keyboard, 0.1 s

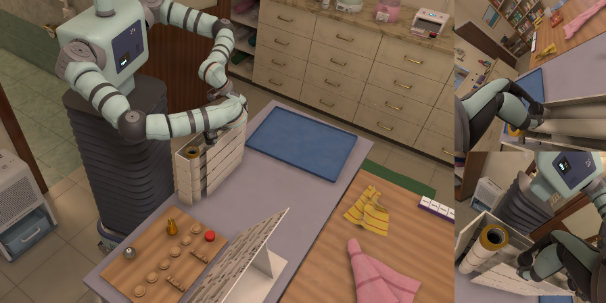R -27 868 957, 0 100 1, -59 -1 81, 17, tips 13 19 104, 12 60 105, 5 36 62. L 72 866 1093, 0 100 -1, -100 0 1, 17, tips 13 -19 104, 13 -60 105, 5 -37 62. Base. Camera 1968, 3 69 72, 100 -4 0

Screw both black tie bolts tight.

R> e1 x5 thumb 0 -2 0 index 0 -3 0 L> e1 x4
